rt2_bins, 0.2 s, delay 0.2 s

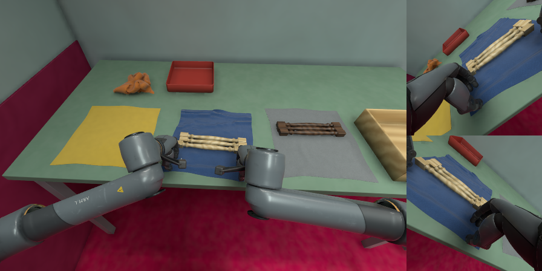R 438 -119 18, 0 0 -100, 99 -14 0, 30, tips 17 23 124, 26 70 125, 6 70 125, -15 70 121. L 473 104 19, 1 -1 -100, -99 13 -1, 30, tips 17 -24 123, 26 -70 124, 6 -70 125, -15 -71 121. Base. Head 0 49. Camera 128 0 536, 66 0 -75, 0 -100 0

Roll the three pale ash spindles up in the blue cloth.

0 128 128 128 128 128 128 174 128 128 128 128 128 128 128 128 128 128 128 128 128 128 127 128 128 128 176 128 128 128 128 128 128 128 128 128 128 128 128 128 128 128 128 128
